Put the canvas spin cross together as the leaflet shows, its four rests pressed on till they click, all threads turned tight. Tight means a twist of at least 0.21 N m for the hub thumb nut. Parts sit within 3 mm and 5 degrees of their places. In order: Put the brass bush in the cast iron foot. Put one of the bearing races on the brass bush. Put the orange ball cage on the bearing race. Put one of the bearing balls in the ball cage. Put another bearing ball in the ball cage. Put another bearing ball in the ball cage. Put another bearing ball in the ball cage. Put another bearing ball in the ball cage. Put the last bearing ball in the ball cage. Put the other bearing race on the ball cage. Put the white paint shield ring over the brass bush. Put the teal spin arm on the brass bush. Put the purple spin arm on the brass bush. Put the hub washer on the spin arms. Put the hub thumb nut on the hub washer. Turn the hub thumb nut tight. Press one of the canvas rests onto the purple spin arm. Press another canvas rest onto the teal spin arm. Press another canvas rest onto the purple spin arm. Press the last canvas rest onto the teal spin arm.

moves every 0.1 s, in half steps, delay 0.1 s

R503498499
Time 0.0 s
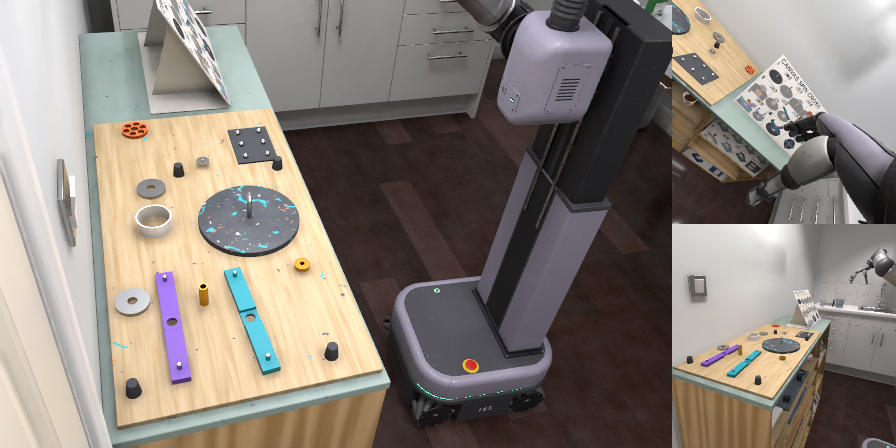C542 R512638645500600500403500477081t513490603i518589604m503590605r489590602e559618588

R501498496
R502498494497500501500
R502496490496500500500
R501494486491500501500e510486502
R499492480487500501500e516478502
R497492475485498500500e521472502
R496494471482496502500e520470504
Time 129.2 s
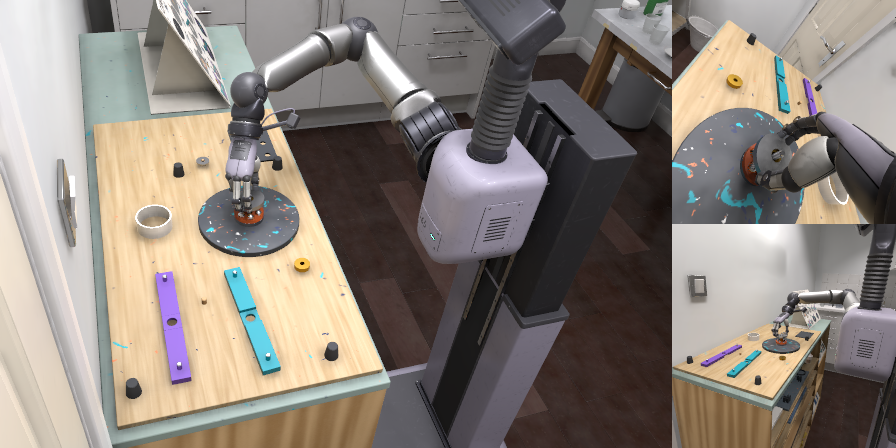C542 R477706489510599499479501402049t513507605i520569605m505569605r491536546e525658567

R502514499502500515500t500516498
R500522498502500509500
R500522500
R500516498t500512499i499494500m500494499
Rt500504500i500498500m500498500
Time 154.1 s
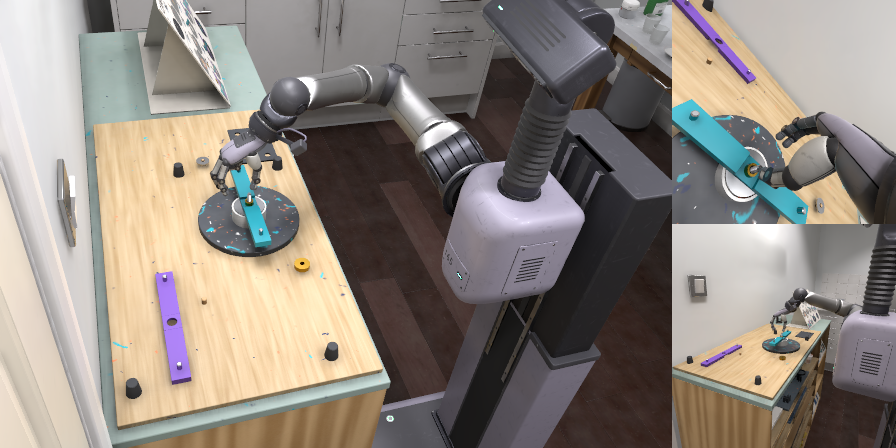C542 R471699487502600496405500470040t513513605i520566606m505565605r492534555e544674551

R452504369503500503500
R450514360
R449520356e408416382
R449524356501500502500e412440373
R449526356e418462366
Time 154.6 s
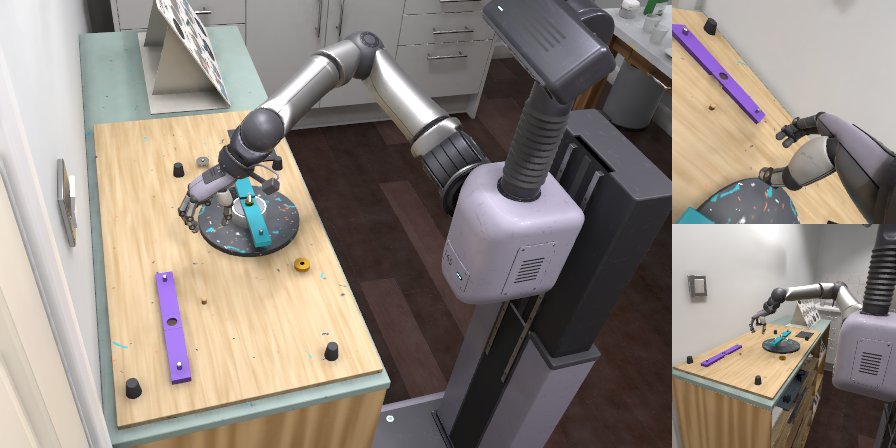C542 R461700460501600499405501470040t513513605i520566606m505565605r492534555e526649533

R449530358501498502500
R454536369501498502500
R461542389
R473544419
R483540451
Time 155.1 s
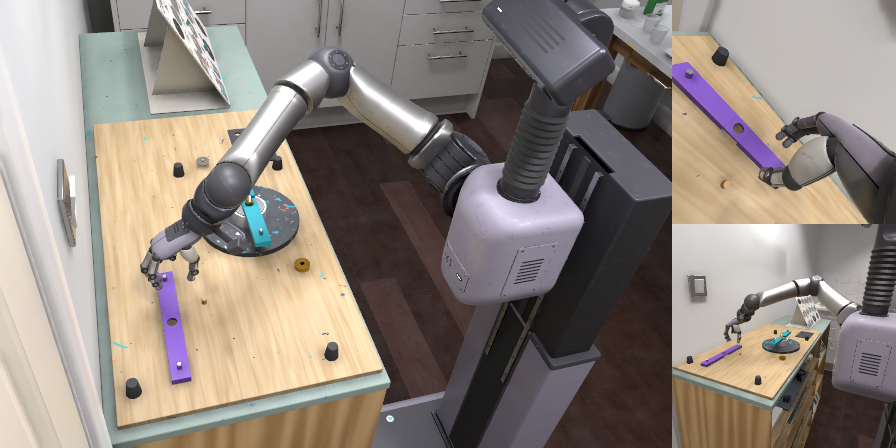C542 R451708433501600500405501469040t513513605i520566606m505565605r492534555e511644505

R494530476
R499520489
hold
hold
R502500500
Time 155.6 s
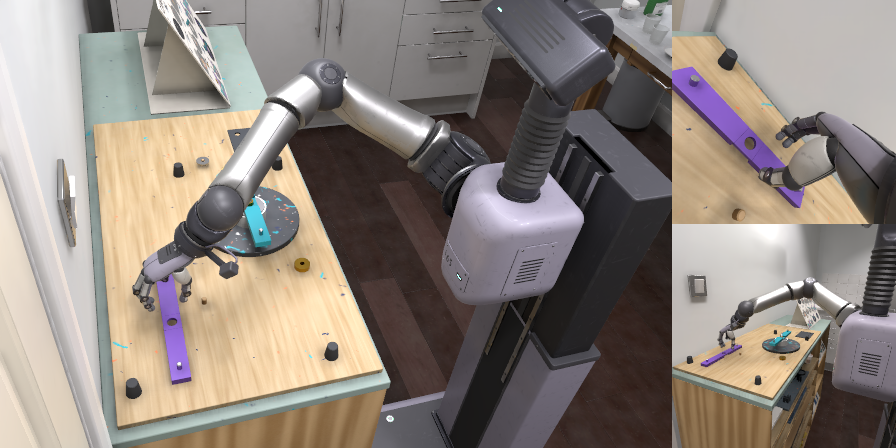C542 R449713428500600500405500469040t513513605i520566606m505565605r492534555e508646498

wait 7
R504498499
hold
hold
hold
R502510499
R504520501t500505500i500495500m500496500
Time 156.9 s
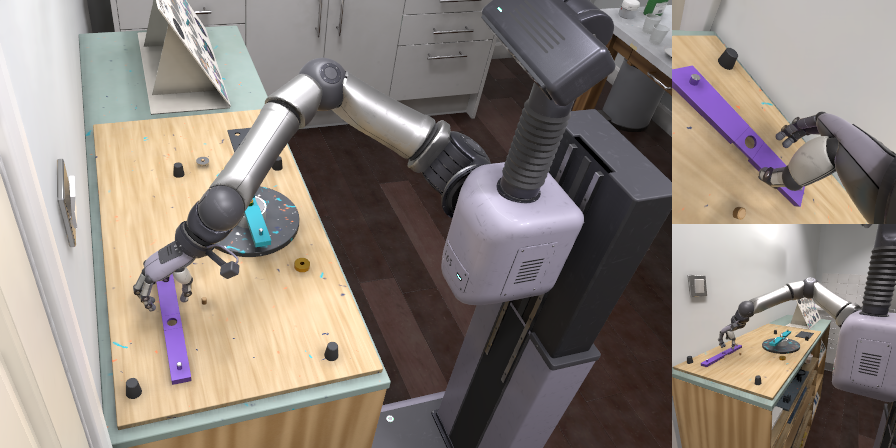C542 R449713429500600500405500469040t513513605i520566606m505565605r492534555e508646498

R504530501i500494500e493516502
R504528501t500505500i500494500m500495500
R502520499t500505500i500494500m500496500
Rt500505500i500494500m500496500
R502502499t500500499i500499500m500496501
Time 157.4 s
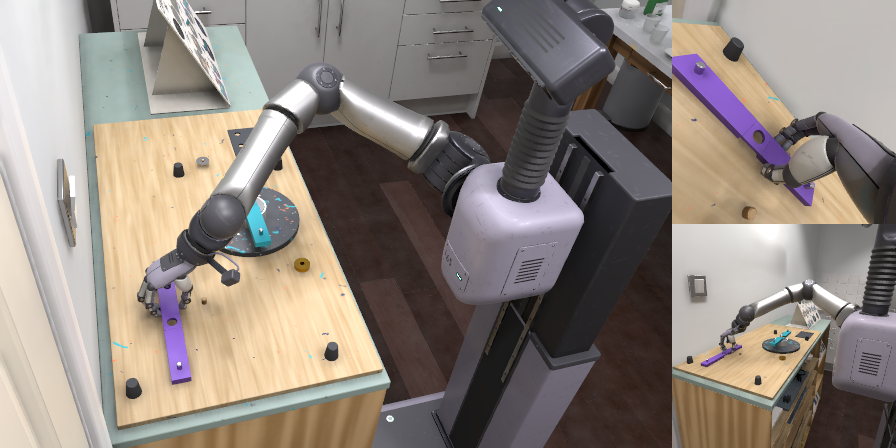C542 R449718429500600500405500469029t513518605i520559606m505560605r492534555e507649498

Rt500502499i499497499m501500500
Rt501511497i499493498m500497498r500500499
Rt502521495i498489497m500493497r500500498
Rt502526492i498486496m500490496
Rm500490496r500500498
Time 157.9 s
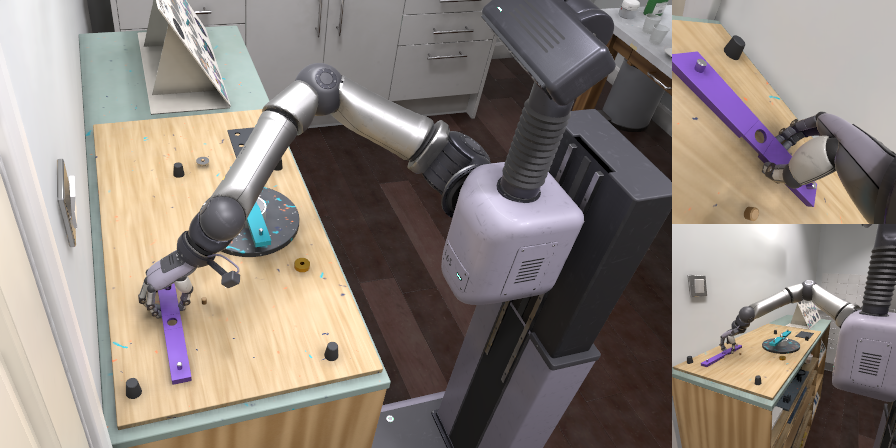C542 R449719429500600500405500469025t513520604i520558606m505558605r492534554e507649498

Rr500500498
Rr500500498
Rr500500498
hold
R502492499r500500498
R502478499
R505464503r500501498
R510454511
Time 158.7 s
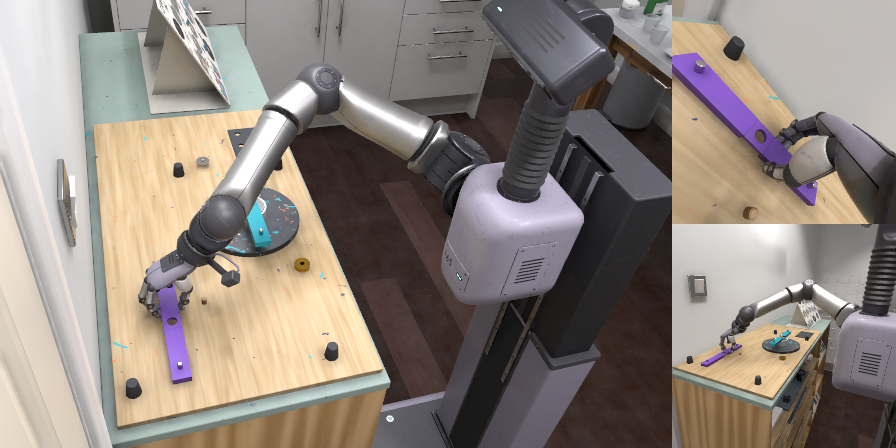C542 R449718429500600500405500469024t513521604i520557606m506558605r492534550e507648498

R514452520
R518454527r500501499
R521460532500502500500
R521470532500506500500
R524474537500520502500e518488535
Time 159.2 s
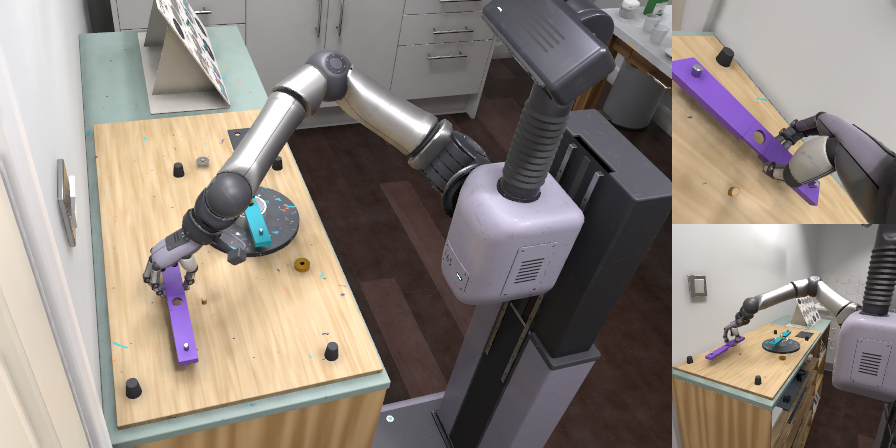C542 R452709433500600500405500470024t512521604i520557606m506558604r492535548e510644504

R528476546497542503500
R537474559494562507500
R545472575492578508500
R556472590491584510500e535478542
R563476604491590510500e537484548
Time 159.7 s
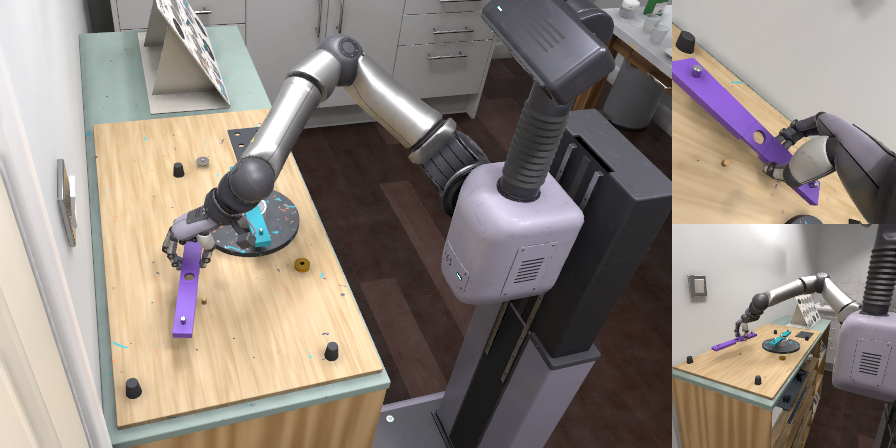C542 R458704444496600497400496501024t512521604i520557606m506558604r492536548e515640511

R566478615492590508500e538492553
R569480620492590508500e542496556
R573482623494590509500t504523492r500501499e541502558
R573482623494592509500e541510560
R569484614494590509500
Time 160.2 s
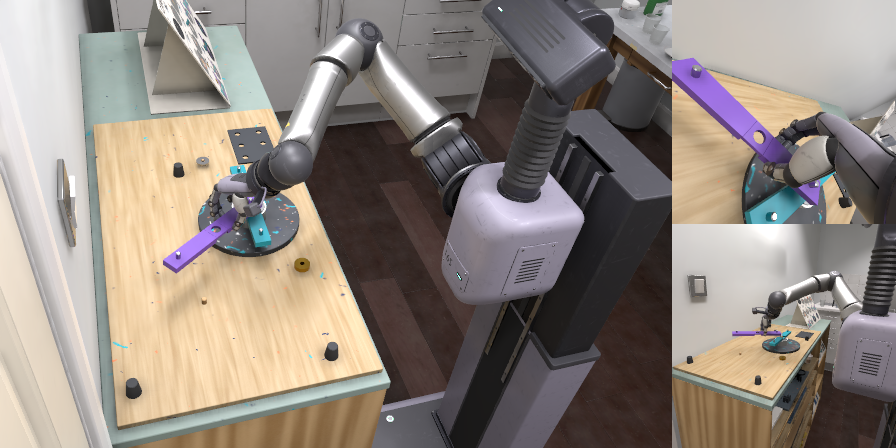C542 R471699468487599495421492561024t512521604i520557606m506558604r492536547e524638523

R560490599494584507500
R547496576495568505500
R534502556497548503500
R523512539500526502500
R516526527
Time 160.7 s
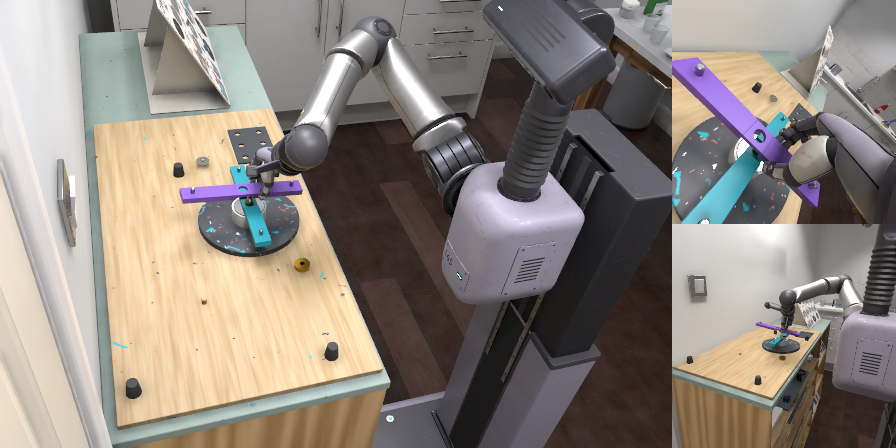C542 R483698488480598500466493594024t513521604i520558606m506558604r492537547e530641533

R512534517
R506536508500502500500
R504528501
R500518498
hold
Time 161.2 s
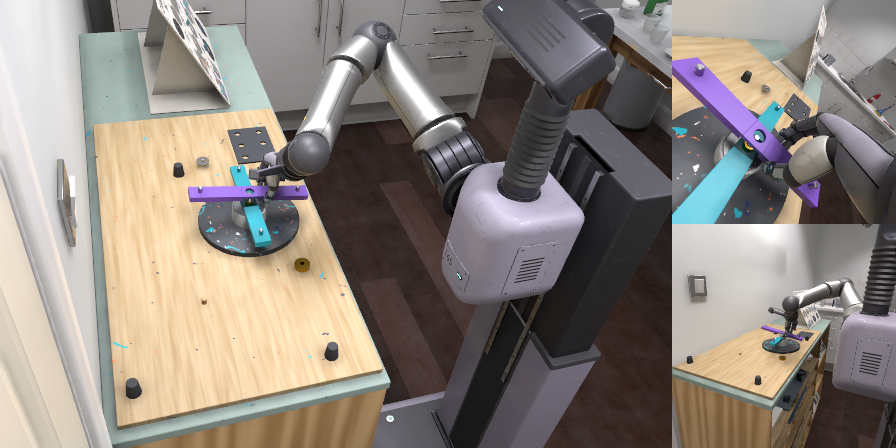C542 R485704492480598501471493595024t513521604i520558606m506558604r492537547e531644535

R500504498
hold
hold
hold
R502500499
R502504499501496502500
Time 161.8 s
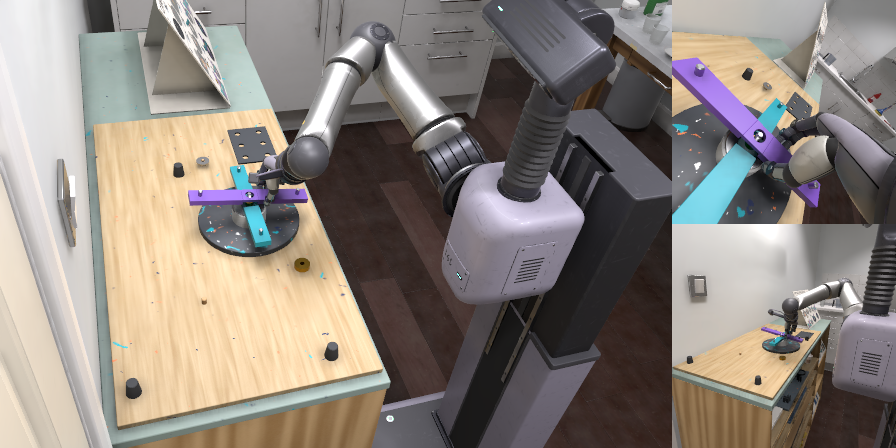C542 R485706492480598501471493595024t513521604i520558606m506558604r492537547e530645535

R504506499501496504500e502514509
R504508499501494504500
R504508501499494504500t502523493i499486496m499490497
R502508500
R500506498
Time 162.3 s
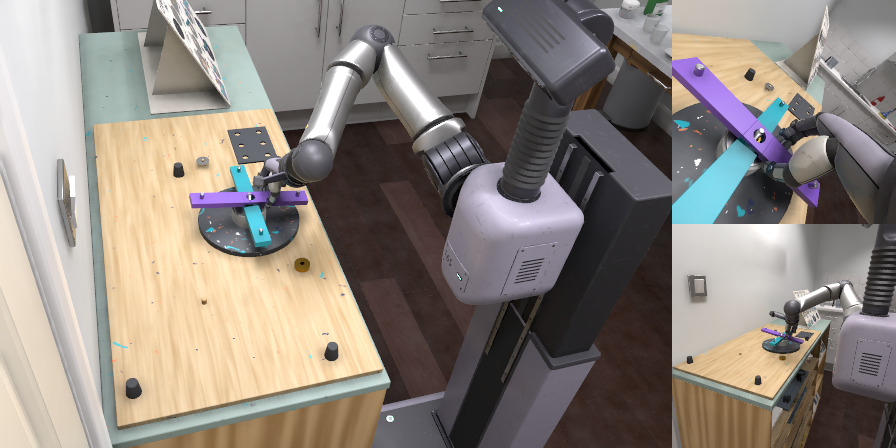C542 R485707493477597500468492594024t513521604i521557606m505558605r492537547e531647536

R499502496500498502500
R500500494
R500500494
R498500493
hold
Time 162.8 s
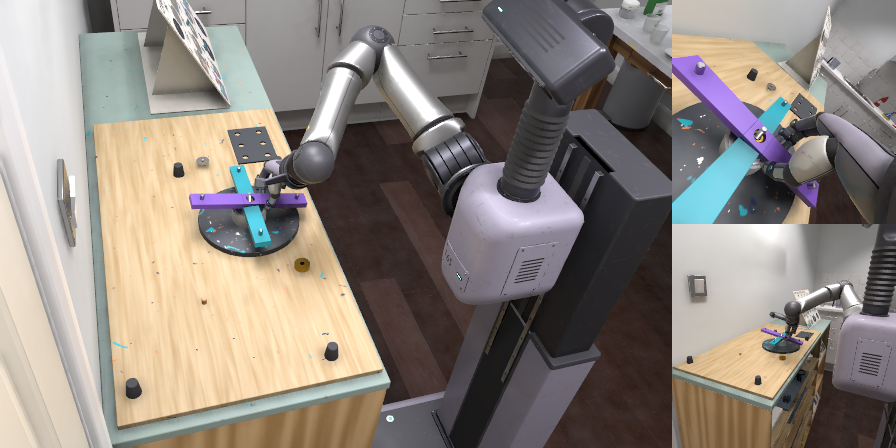C542 R485708492477597500467492594024t513521604i521557606m505558605r492537547e531647536

R498498493500500498500
R497498495499500494500
R497498497499500489500
R497496497499500485500
R497496497498500481500
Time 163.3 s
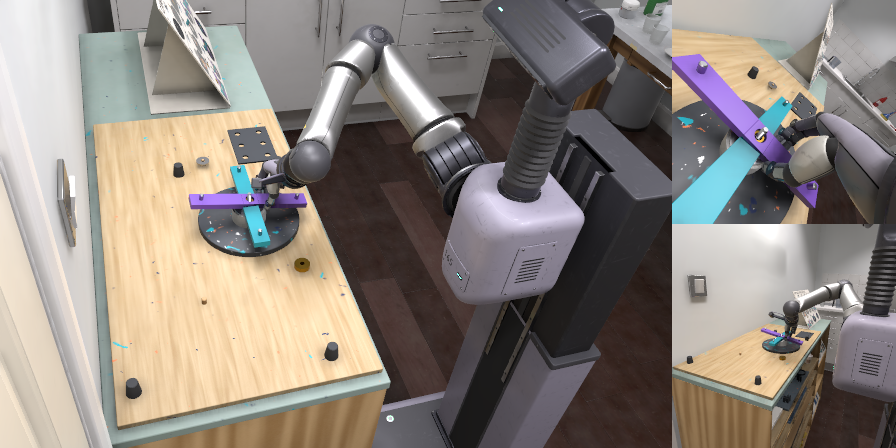C542 R485708492480598499467494594024t513521604i521558606m505558605r492537547e530647536

R498498500499500479500
R498500500498498483500
R498500500499498487500
hold
R500500498
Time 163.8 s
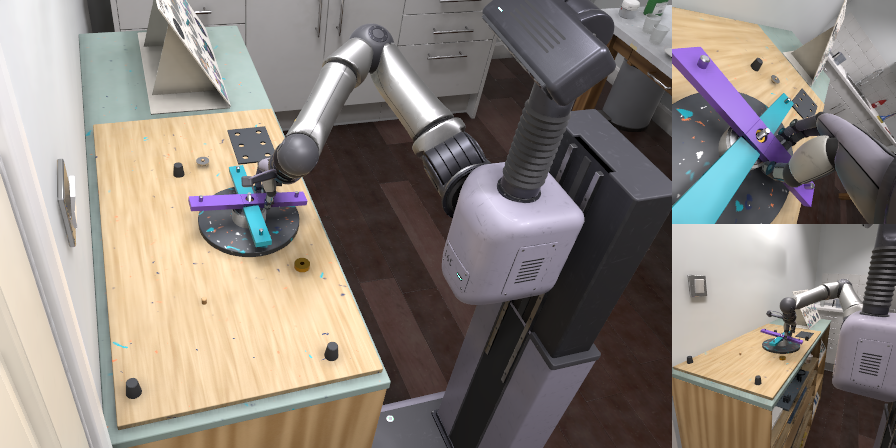C542 R484708492492600498466499594024t513521604i521557606m505558605r492537547e530646535

hold
hold
R500494498501500504500
R503490497501500511500
R503484497501500519500
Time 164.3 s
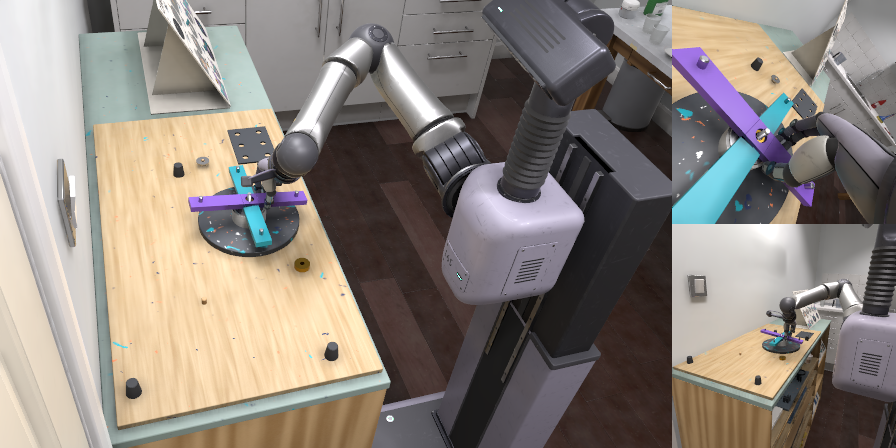C542 R484707492492600499466498594024t513521604i521557606m505558605r492537547e530646535

R505482497501500523500
R504480499501500521500
R504484499502500517500
hold
hold
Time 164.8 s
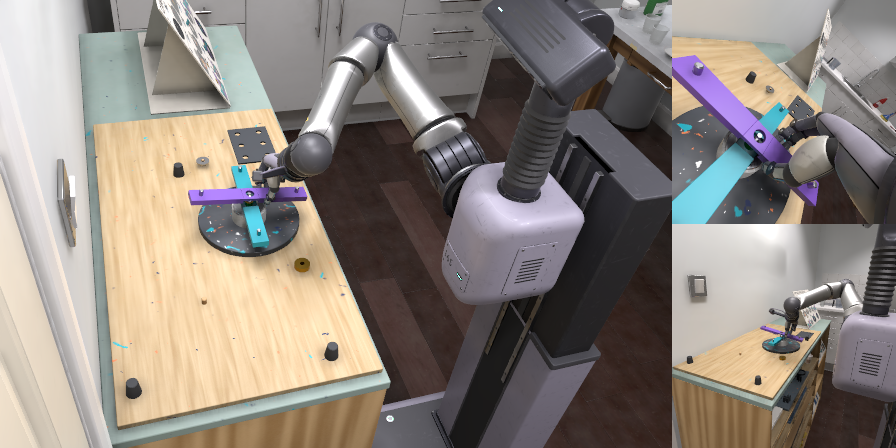C542 R485704492478598500467493594024t513520604i521557606m505558605r492537547e532646536

hold
R500498498500500502500
hold
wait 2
R502502499500502500500
R502504499500504498500
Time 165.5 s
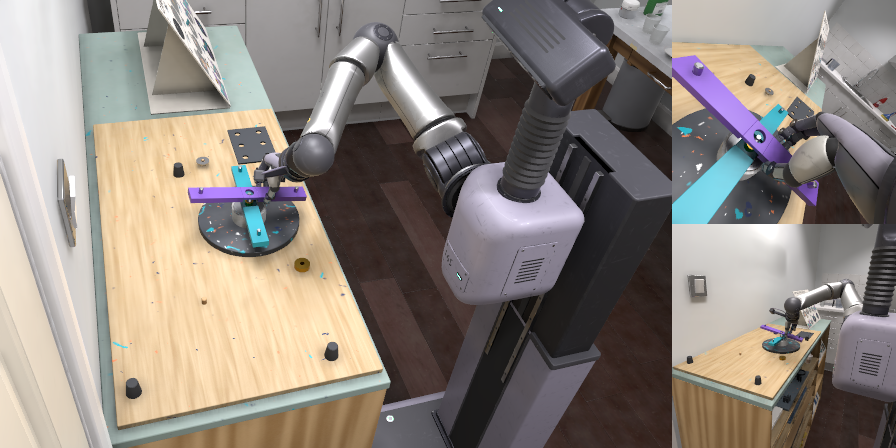C542 R484704492476597499467492594024t513520604i521557606m505558605r492537547e532646537

R502508499500506498500
R502510499500506498500
R502512499500506498500
R502512499
R502510499500504498500
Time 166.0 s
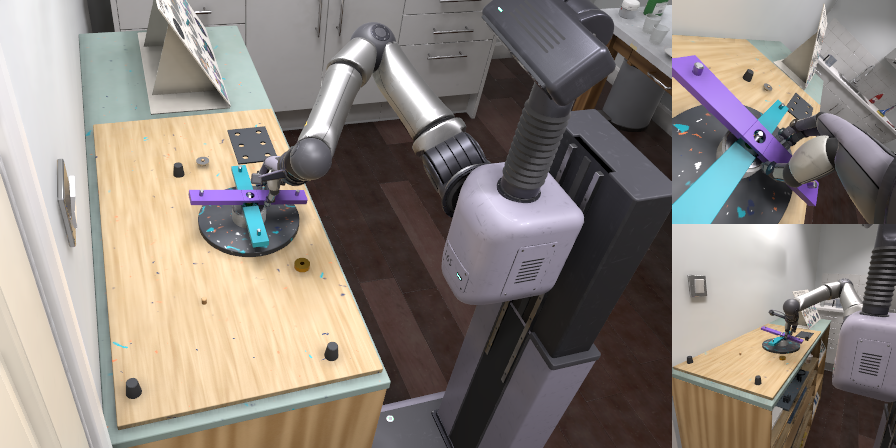C542 R485706492478598501470493595024t513520604i521557606m505558605r492537547e531645535

R502508499500504498500
R501506496500504498500
R500504494
R498502493
R498500493
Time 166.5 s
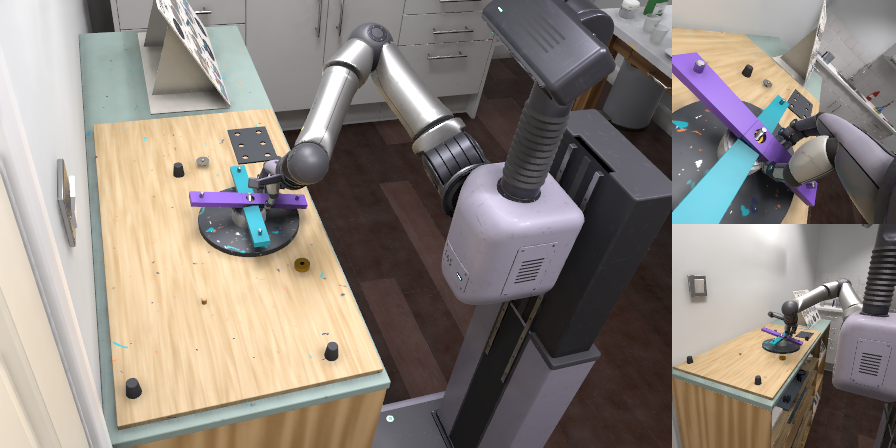C542 R485708492479598501473493596024t513521604i521557606m505558605r492537547e529645534

R497498495500500498500
R497498495499500496500
R497498497499500489500
R497496497498500483500
R498496500498500481500e498506501
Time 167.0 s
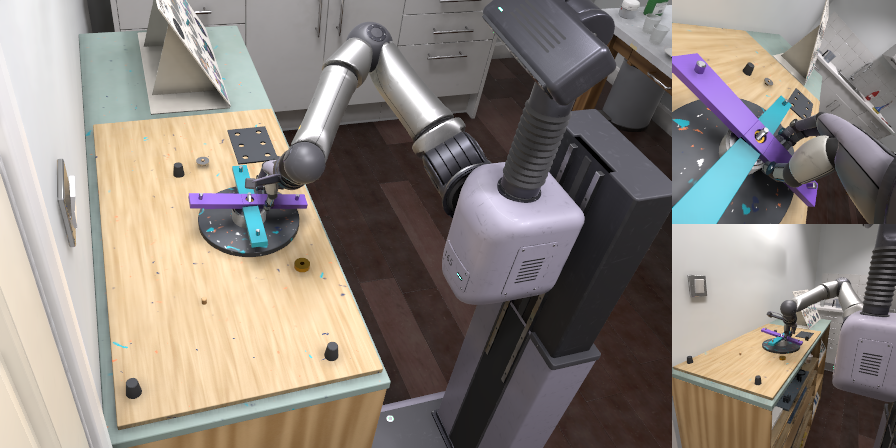C542 R485708492483599501473494596024t513521604i521557606m505558605r492537547e529644533

R498498500497498481500
R498500500498498483500
R498500500499500487500
R500500500500500492500
hold
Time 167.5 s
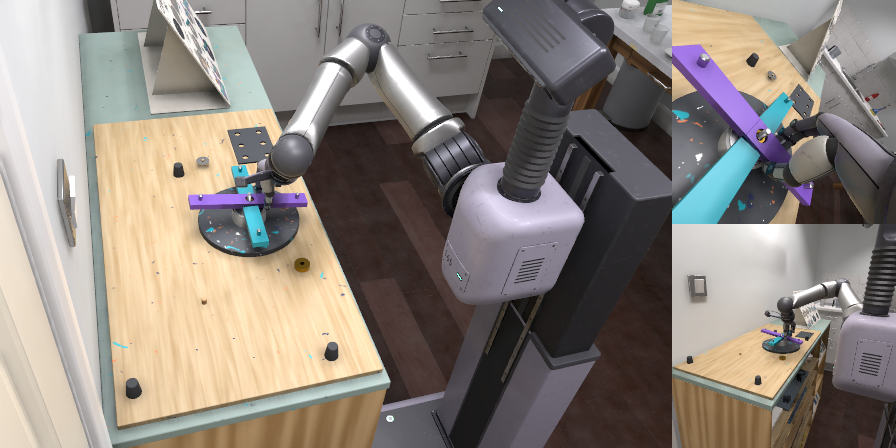C542 R484708492495600500472499596024t513521604i521557606m505558605r492537547e528645533

hold
hold
hold
hold
R502498499500498500500
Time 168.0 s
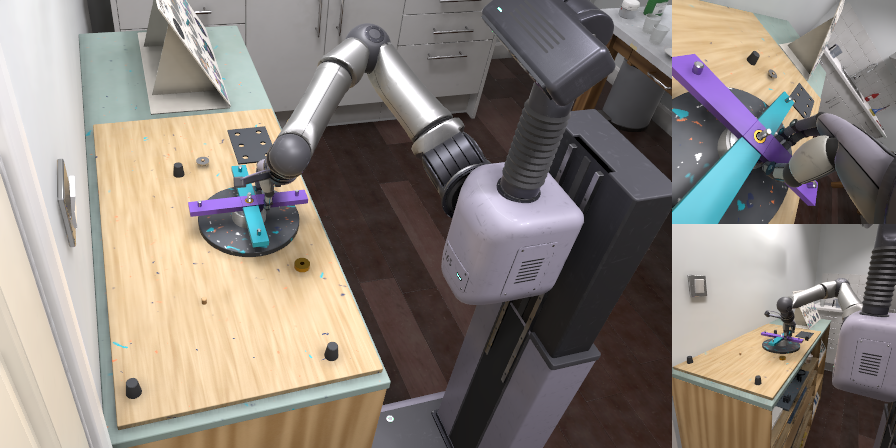C542 R484708492496600499472500596024t513520605i521557606m505558605r492537547e528645533

R502500500
R502500500500496500500t502518495i498490497m499492497
Rt501506499i499497499m500497499
Rt500499500i500501500m500501500
Rt500498500i501502500m500502500
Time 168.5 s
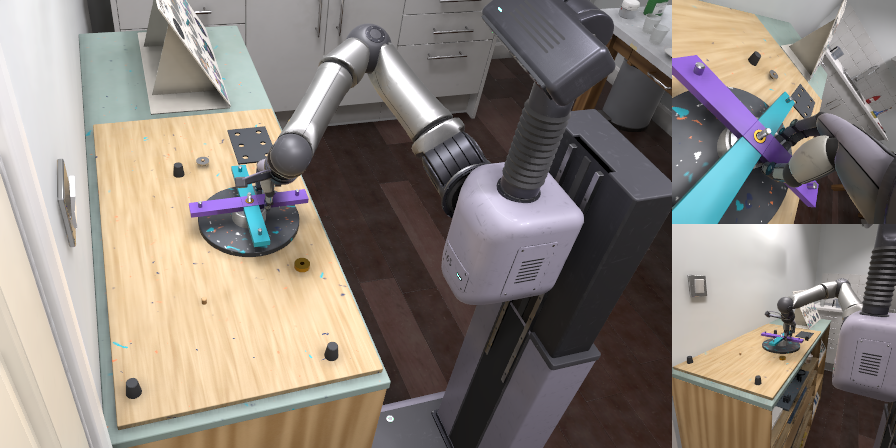C542 R484708492496600499470500595026t513519605i521558606m505558605r492537547e528645533

Rt500497500i500503500m500504500
Rt500496500i500504500m500504500
Rt500495500i499506500m500506500r500499504
R500500498m500503500r500497505
Rt500498500r500498505
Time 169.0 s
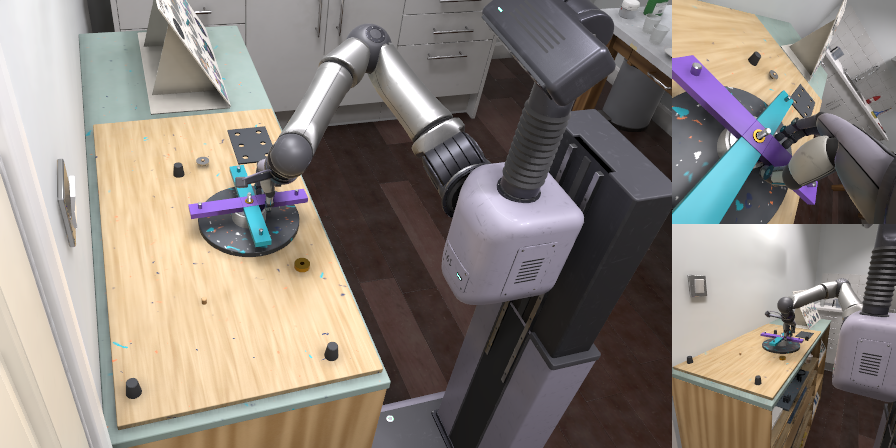C542 R484708492496600499470500595037t513514605i521564606m505564605r492536549e528645533

R500494498r500499504
R500486498r500500504
R502472499
R502456499t500501500i500499500
R502450499
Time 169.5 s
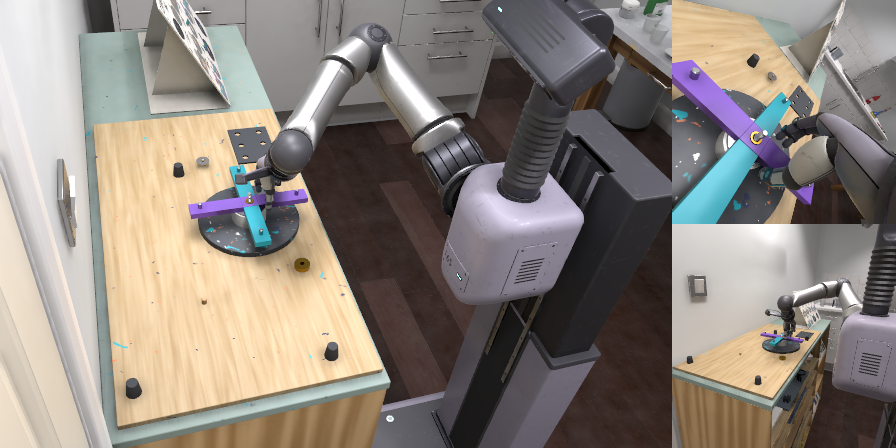C542 R484706492496600499470500595040t513513605i520566606m505565605r492534555e529645534

R500456498
R500470498
R500484498
R500492498
hold
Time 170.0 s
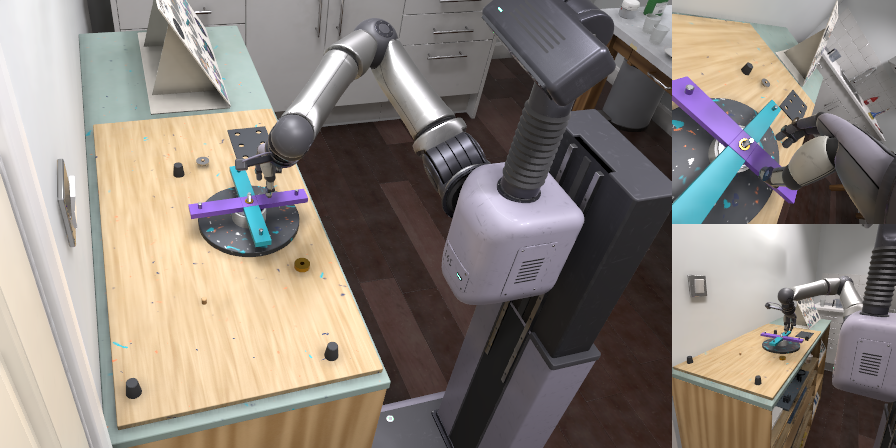C542 R485699492496600499470500595039t513514605i520565606m505565605r492534555e531643534

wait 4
R500500498
hold
hold
hold
Rt500499500i500502500
Rt500494501i498507501m500492497
Rt500486501i496516501m499479483
Rt500480499i495520499m500473467
Rt500482498i495516497m501483467
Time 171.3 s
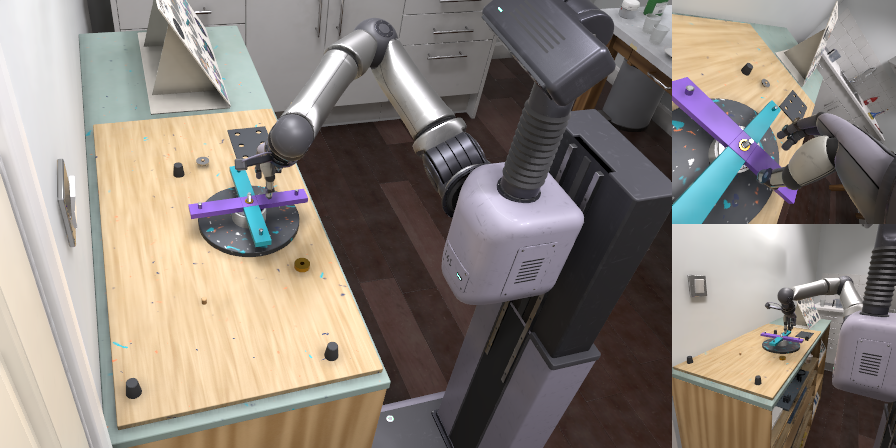C542 R484699492496600499470500595044t513507606i519573607m504555600r492534555e531642534

Ri496508497m501492478
Rm500498489
Rm500499494
hold
R500498498
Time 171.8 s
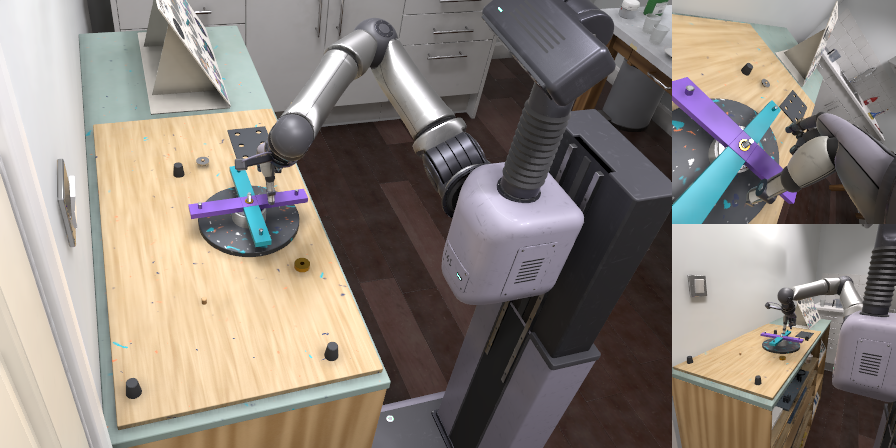C542 R484699492496600499470500595060t513490603i513589604m505536564r492534555e531642534

R495490503
R489484510t500506501i500495501
R485482517500496500500t500511499i499487496
R481488520502488500500t500514493i500483489
R471494532502468500500t500513487i500487487e518536535
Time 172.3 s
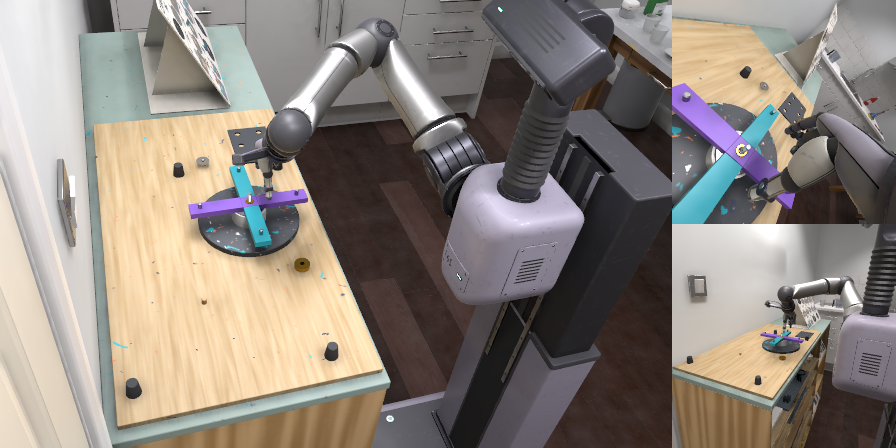C542 R483697494496600499470500595051t513495604i513582604m505536563r492534555e532643534

R458500543502448500500t500510488i501490491e530562555
R441508562500428498500t500510493i500497497e538600569
R427514577502418499500t500504497i500497499e544634571
R416518588502412499500t500504499i500497500e547646561
R415520594504410501500t500503499i501496499m500500499
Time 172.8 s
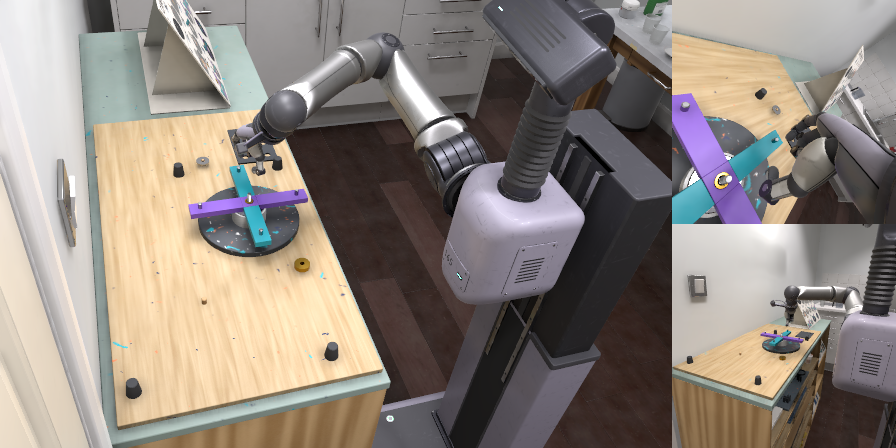C542 R473697504498600498436500577026t513513591i513567592m505536563r492534555e538657545

R417522593504410501500t500501500i500498500m500500499
R423524586504410501500t500503500i500496499
R435526572504416501500t501509498i502491497m500500498r500500498
R444526558503424503500t500500499i500499500m500500501r500499500
R458524543501442502500t500498500i499504501m500500501r500500501
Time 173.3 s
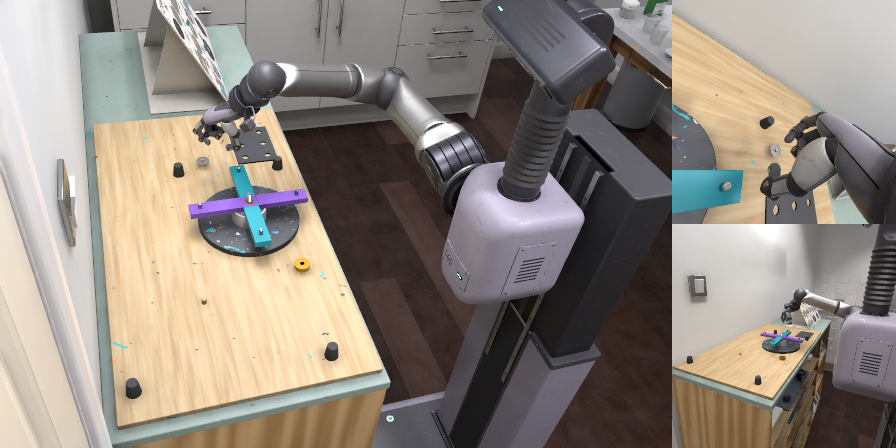C542 R456702523501600499403501522018t513517590i514560590m505536561r492534555e544677551

R467522533501462502500r500500501
R472532528t500498501
R472546528
R480550524
R488540514500500500500
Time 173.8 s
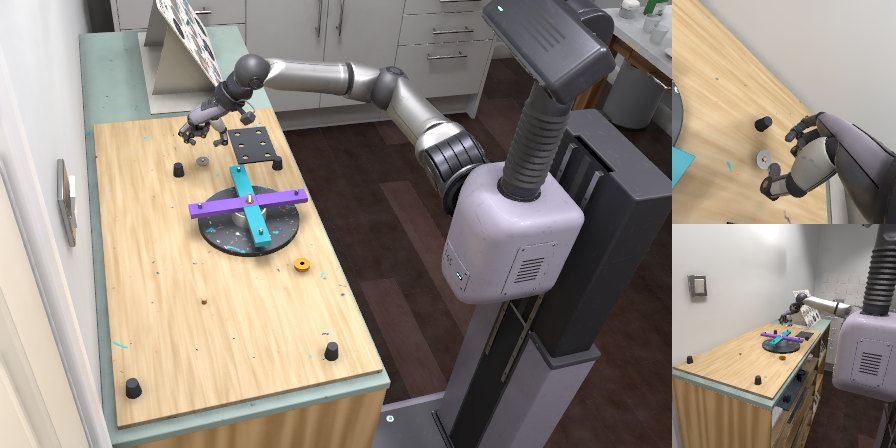C542 R448709531500600500400500495022t513515590i513564591m505536562r492534555e544676550

R497526505
R500514500
R500506498
hold
hold
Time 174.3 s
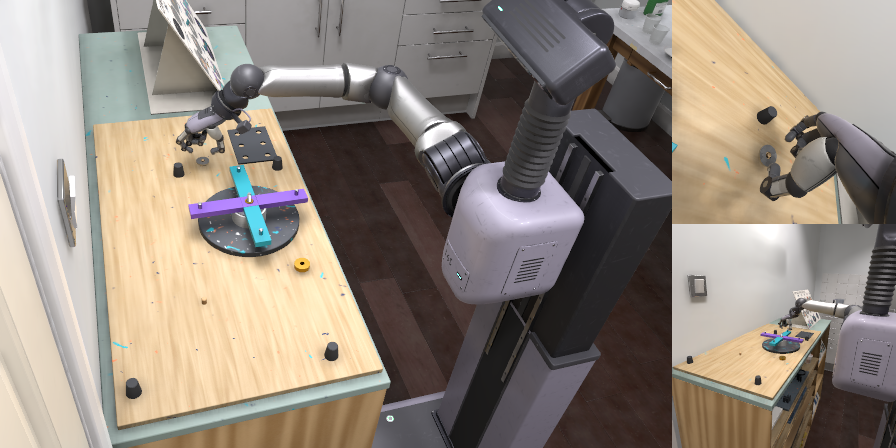C542 R447715533500600500400500495022t513515590i513564591m505536562r492534555e543675550

hold
R500508498
R501518496
R501526496
R501526496t501504500i501496500
R500518498t501505500i501495500
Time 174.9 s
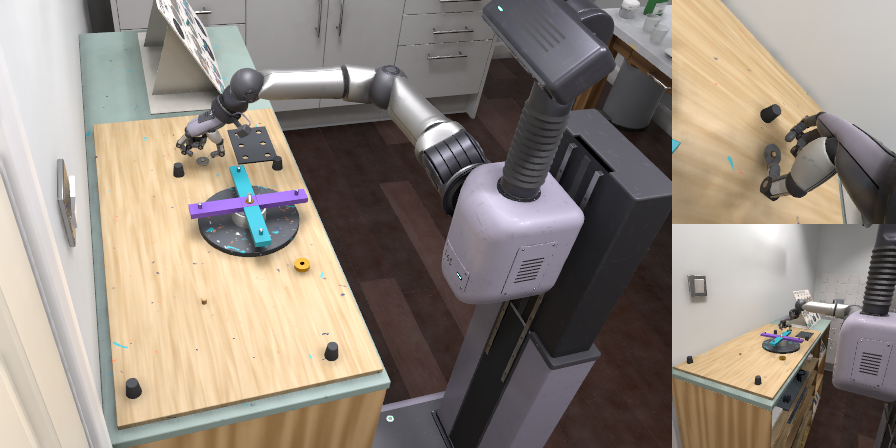C542 R447718533500600500400500495022t513515590i513564591m505536562r492534555e543675550

hold
Ri500496500
Rt500502500i500496501
Ri500496501
Rt500502500i500495500
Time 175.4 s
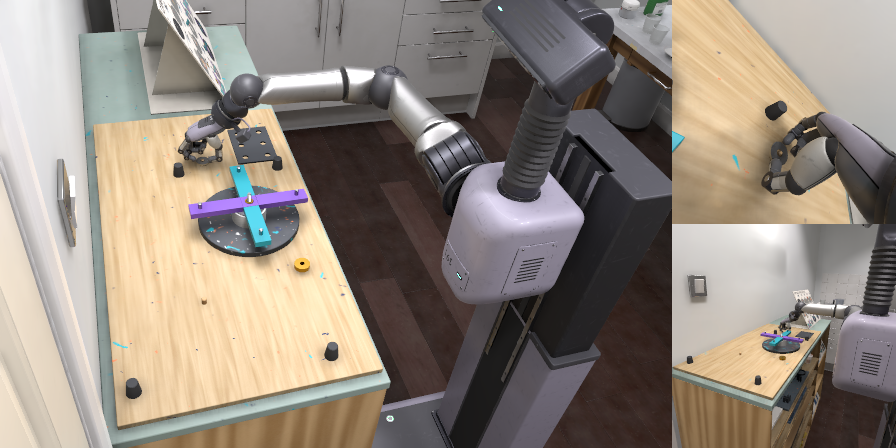C542 R447720533500600500400500495014t514521591i514557591m505536562r492534555e543675550

Rt500500499i500499500
Rt500502499i500497498m500500499r500500499
Rt501503499i501497498m500500497r500500497
hold
R502494499t500504499i501495499m500500497
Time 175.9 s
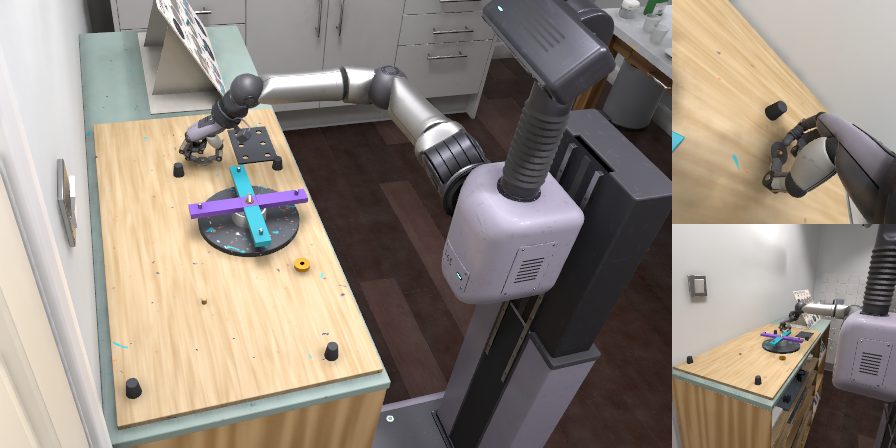C542 R447720533500600500400500495012t514521591i514555592m505536561r492534554e543675550

R502486499m500500497r500500498
R503478497r500500498
R503472495
R504472493t500504498m500500497r500500498
R507472489
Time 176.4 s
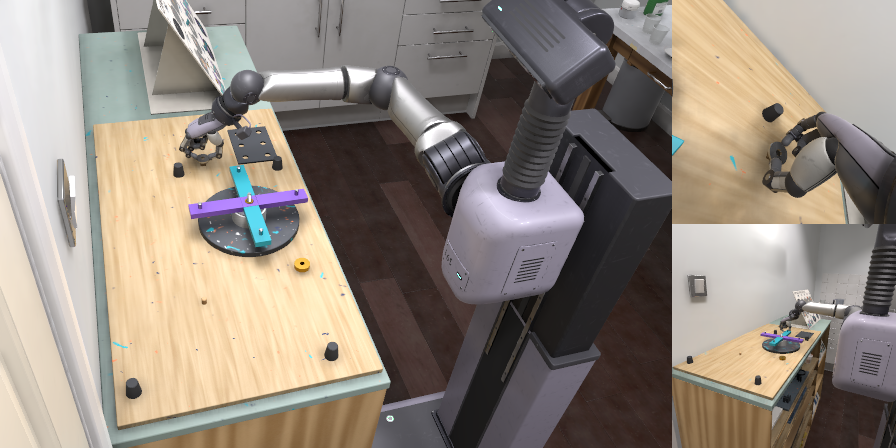C542 R447718533500600500400500495012t514521591i515555592m505537557r492534551e543675550

R510474486
R513476483m500501499r500501499
R513478481
R514480479
R516482477500490500500
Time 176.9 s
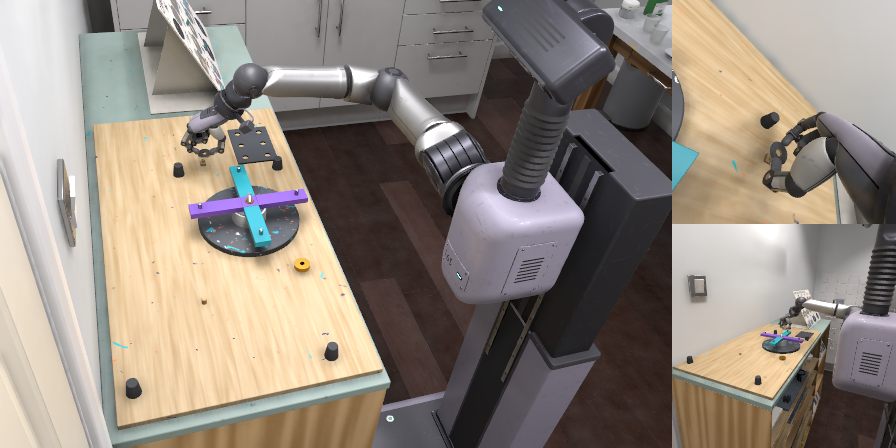C542 R449713530500600500400500495012t514522591i515555593m505537554r492535549e544676551

R516482475500474500500
R523480466500452500500
R532476454500430500500
R542474438500416500500
R549472428500408500500
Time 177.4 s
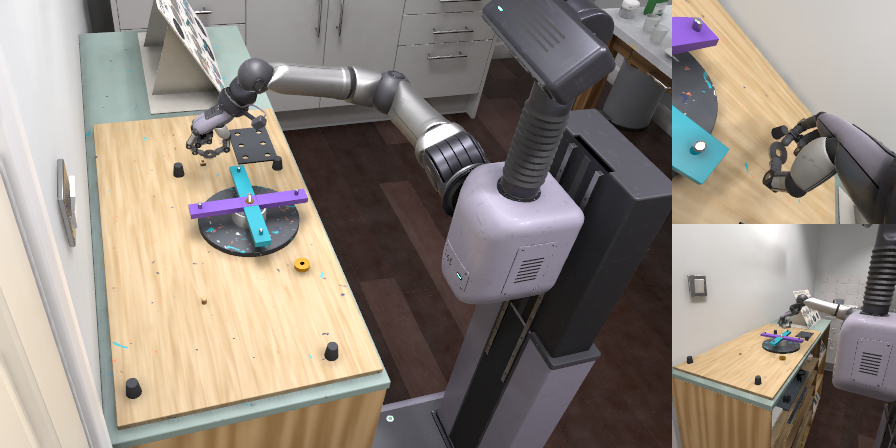C542 R453709524500600500404500472012t514522591i515555593m505538554r492535549e545679551

R555472419500406500500
R559472412500404500500
R562472408498404500500
R564474409499404498500
R558478415499408498500
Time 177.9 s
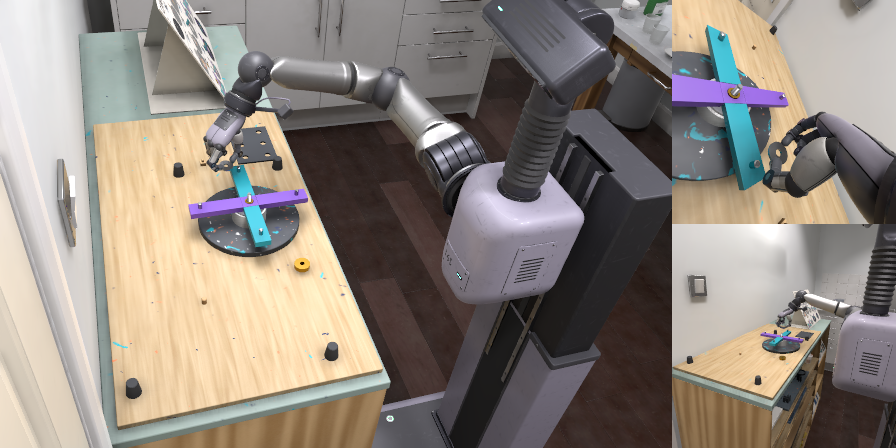C542 R464703507499600501443500418012t514522591i515555593m505538554r492535549e544675550

R551482426500412498500e464444479
R542490440500426498500
R532496454498446500500
R523504466498468500500
R519510474
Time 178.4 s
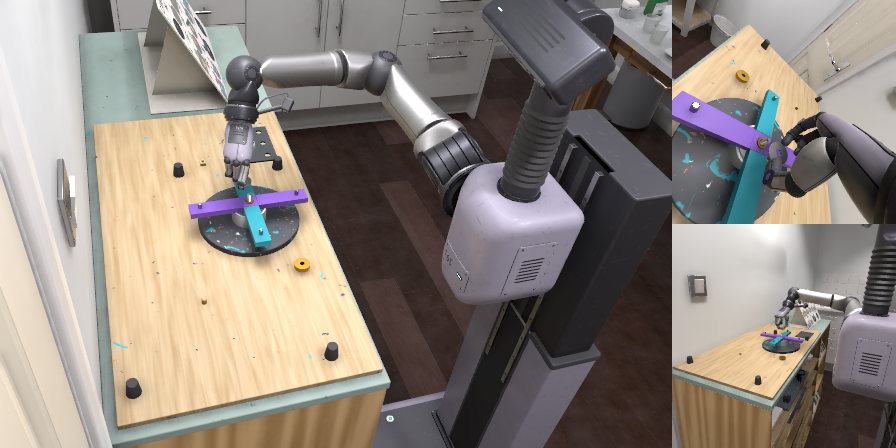C542 R474700493500600500499500400012t514522591i515555593m505538554r492535549e538665547

R513514481
R509514488
R503510495
hold
hold
